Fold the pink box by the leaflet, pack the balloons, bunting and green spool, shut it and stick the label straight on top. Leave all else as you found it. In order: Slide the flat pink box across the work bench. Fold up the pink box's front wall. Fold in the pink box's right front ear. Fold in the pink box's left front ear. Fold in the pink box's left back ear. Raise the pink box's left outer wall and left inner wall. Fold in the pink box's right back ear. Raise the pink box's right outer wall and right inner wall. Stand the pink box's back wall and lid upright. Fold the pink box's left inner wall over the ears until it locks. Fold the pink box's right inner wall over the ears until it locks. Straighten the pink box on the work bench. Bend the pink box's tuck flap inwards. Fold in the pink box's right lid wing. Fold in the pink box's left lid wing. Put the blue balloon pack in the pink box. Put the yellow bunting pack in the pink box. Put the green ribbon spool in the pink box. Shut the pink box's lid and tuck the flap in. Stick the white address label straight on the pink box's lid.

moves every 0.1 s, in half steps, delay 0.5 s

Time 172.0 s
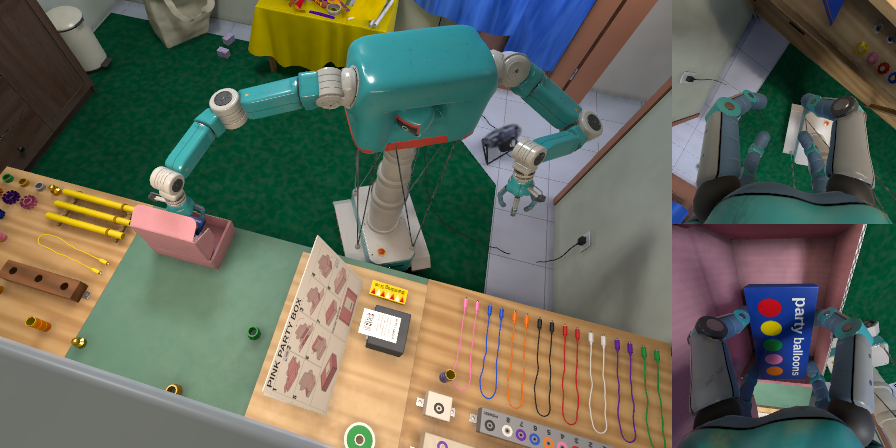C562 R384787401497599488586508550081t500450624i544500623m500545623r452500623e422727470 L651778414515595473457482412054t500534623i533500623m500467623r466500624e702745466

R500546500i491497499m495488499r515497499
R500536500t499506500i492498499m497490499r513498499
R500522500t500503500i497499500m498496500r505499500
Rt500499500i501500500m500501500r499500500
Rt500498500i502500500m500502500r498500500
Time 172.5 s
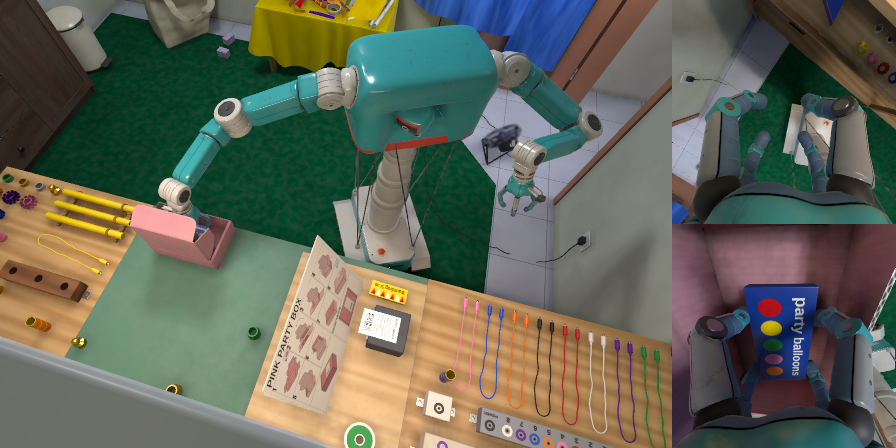C562 R384803400497599488586508550081t500450624i544500623m500545623r452500623e424735467 L651778414515595473457482412054t500534623i533500623m500467623r466500624e702745466

Rt500497500i503500500m500503500r497500500
Rt500496500i504500500m500504500r497500500
Rt500490500i515500500m500514500r490500500
Ri516500499m500516499r490500499
Rt500496500i514500499m500516499r494500500
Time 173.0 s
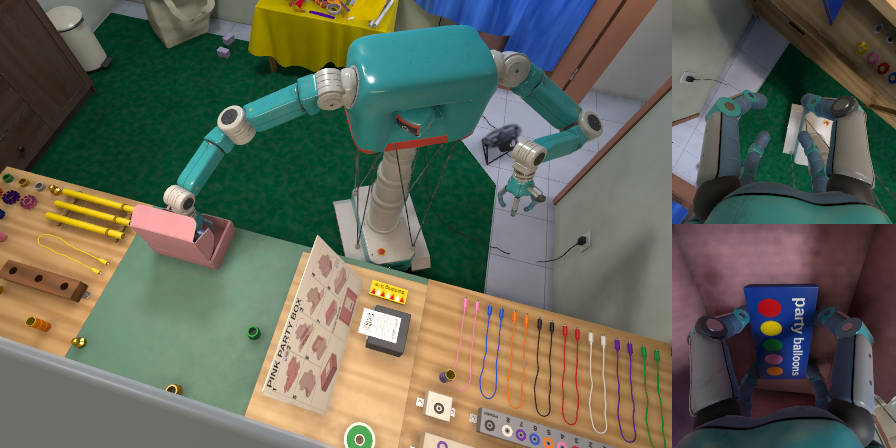C562 R384810400497599488586509550082t500449624i545500624m500545623r450500623e426740464 L651778414515595473457482412054t500534623i533500623m500467623r466500624e702745466

Ri507500499m500511499r499500500
Ri500500499m500507499
Rt500501499i497500500m500503499
Rm500498500
Rm500494501
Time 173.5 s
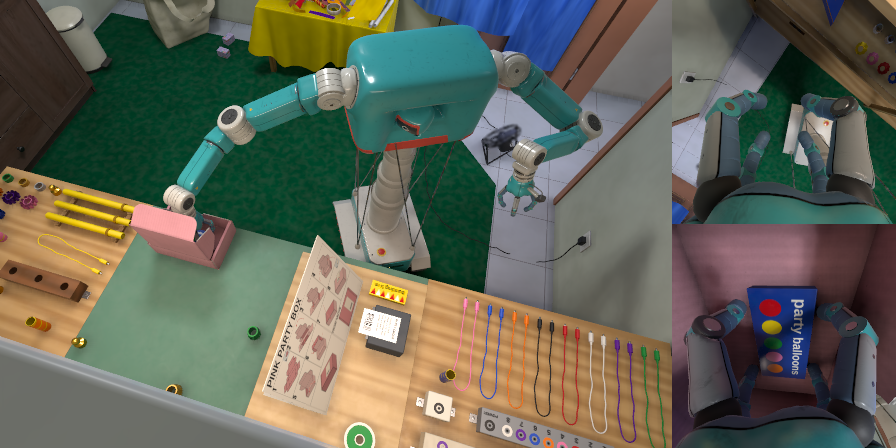C562 R384810400497599488586509550102t500440624i556500624m500555624r442500623e426740465 L651778414515595473457482412054t500534623i533500623m500467623r466500624e702745466

Rm500494501
Rm500495501
Rm500495500
hold
Rm500496500
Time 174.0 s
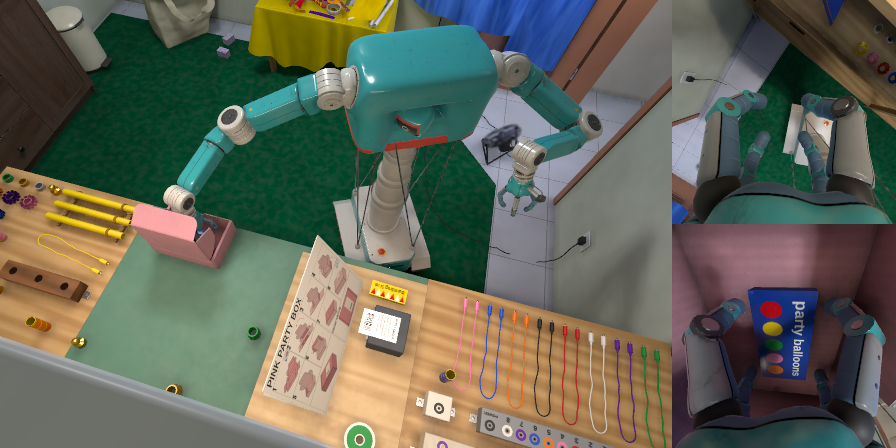C562 R384810400497599488586509550111t500441623i560500623m500566622r440500623e426740465 L651778414515595473457482412054t500534623i533500623m500467623r466500624e702745466

Rm500499500
hold
Rm500501500
R499478502
R501448503e491476518
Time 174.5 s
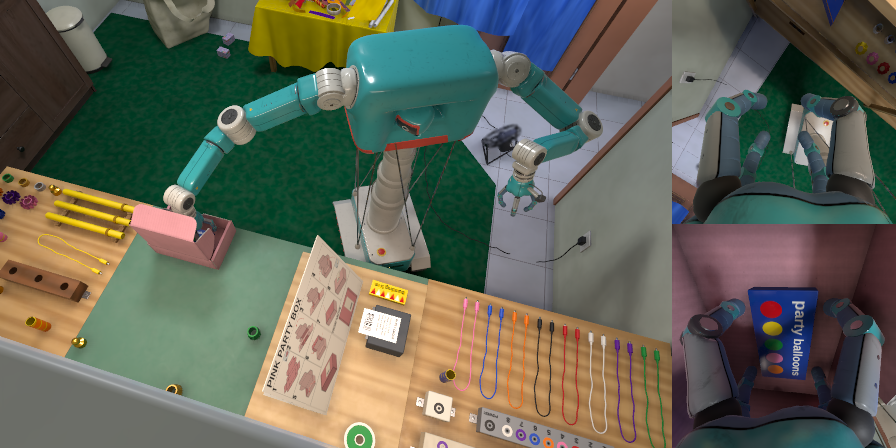C562 R384810400497599488586509550105t500441623i560500623m500559623r440500623e426740465 L651778414515595473457482412054t500534623i533500623m500467623r466500624e702745466

R501426503
R501420506t500499500i501500500m500502500r499500500
R517424507500496500500
R541434507500490500500
R574450508500482500500
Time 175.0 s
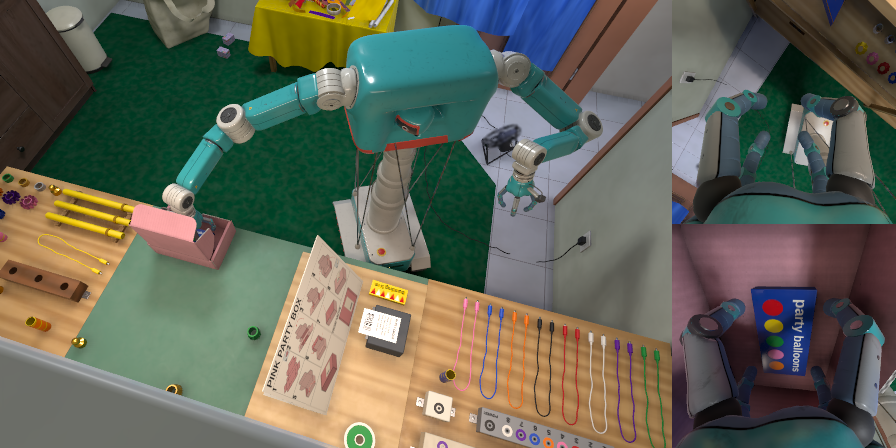C562 R384807400497599488586509550104t500441623i560500623m500559623r440500623e425739465 L651778414515595473457482412054t500534623i533500623m500467623r466500624e702745466

R603470510502476501500e498484554 L500502500
R616484509502470501500
R613492507502466501500
R609500505502460501500
R603508500500456500500
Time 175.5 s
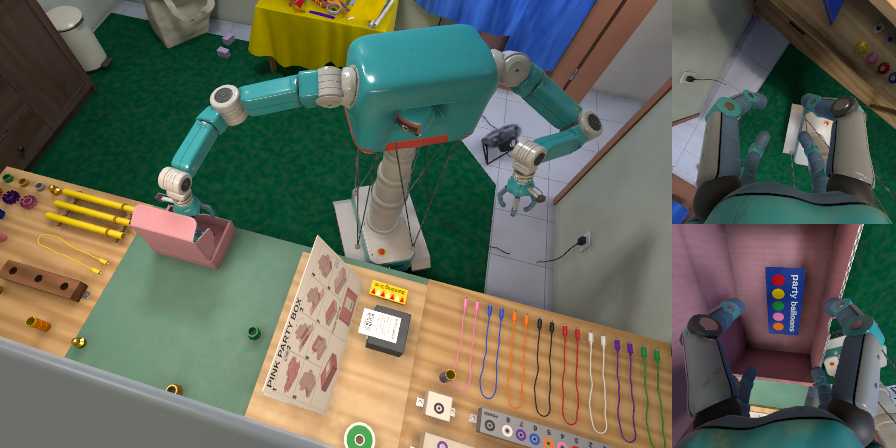C562 R390787402497599488584509554107t500440623i560500623m500560623r440500623e422727473 L651778414515595474457482412054t500534623i533500623m500467623r466500624e702744466

R598518497500450500500
R591526495501448503500
R591528495501446503500
R591528495502446501500
R593526494502446501500
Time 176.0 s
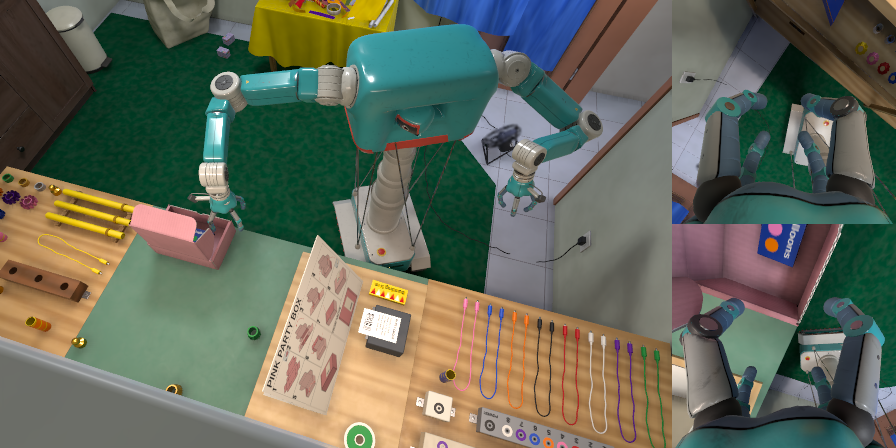C562 R421784405499599488562510578107t500440623i560500623m500561623r440500623e421724484 L651778414515595473457482412054t500534623i533500623m500467623r466500624e702744466

R591526493501446503500
R593524494501446503500
R593520494502446501500
R591516495502446501500
R594512495502446501500e516542443
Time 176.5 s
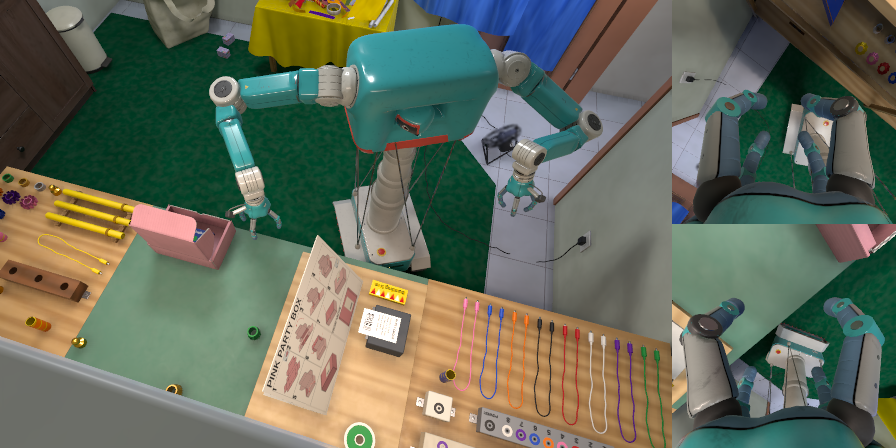C562 R446790404502599489517510598107t500440623i560500623m500561623r440500623e421724479 L651778414515595473457482412054t500534623i533500623m500467623r466500624e702744466

R595508493502448501500e522552440
R594506492502448501500e530556436
R593504489501446503500e538556431
R594502485501446503500
R594500480502446501500
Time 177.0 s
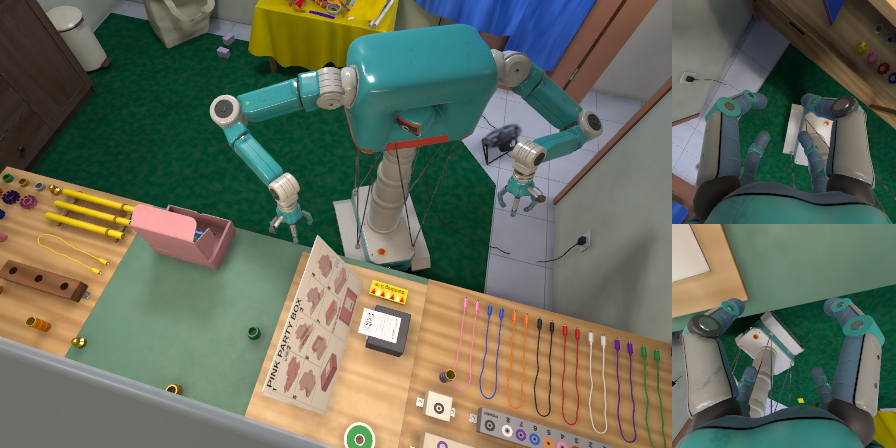C562 R471795403503600492466509594107t500440623i560500623m500561623r440500623e423728464 L651778414515595473457482412054t500534623i533500623m500467623r466500624e702744466

R592500477502446501500
R591498474502446501500
R589494470502448501500
R589494467502448501500
R590494465501446503500
